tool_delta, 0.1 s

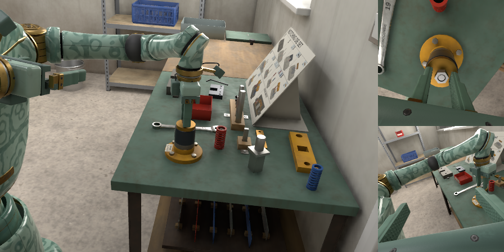R -240 219 587, 29 21 93, 95 3 -31, 110. L 21 423 812, 0 100 1, 13 1 -99, 29. Base. Camera 535, 3 48 88, 100 -7 0

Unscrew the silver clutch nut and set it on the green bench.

R500500500 L500501500500500556500 B500500500
